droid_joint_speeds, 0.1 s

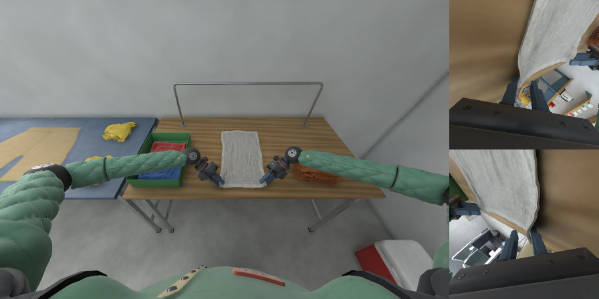R joints 53 60 -83 109 -65 60 20, 565 -209 32, -35 66 -66, 1 -70 -71, 26. L joints 55 45 -87 110 -75 52 39, 561 23 30, -34 -67 -66, 1 -71 71, 26. Torso joints 771. Base. Head 0 46. Camera 143 -2 730, 69 0 -72, 0 -100 0

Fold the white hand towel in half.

[0.00, 0.03, 0.01, 0.00, 0.02, 0.02, -0.02, 0.76, 0.00, 0.02, 0.01, 0.01, 0.01, 0.01, -0.01, 0.76, 0.000, 0.000, 0.000, 0.00, 0.00, 0.00]
